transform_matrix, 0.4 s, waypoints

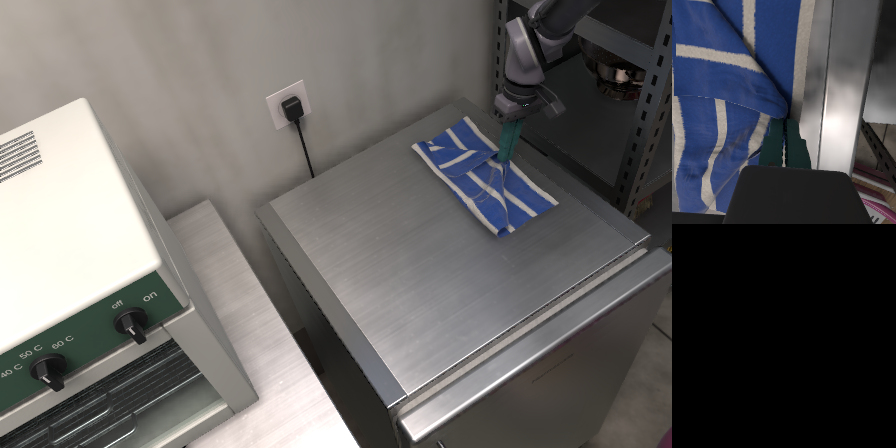R 464 -703 24, 17 4 -98, -96 -23 -18, 2. Camera 821 65 843, 0 -66 -76, -96 20 -18
matrix: 0.234 -0.957 0.171 0.464 -0.972 -0.231 0.041 -0.703 0.000 -0.176 -0.984 0.024; gripper: 0.002

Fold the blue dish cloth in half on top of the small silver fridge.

matrix: 0.234 -0.957 0.170 0.458 -0.972 -0.230 0.041 -0.704 0.000 -0.175 -0.985 0.023; gripper: 0.017
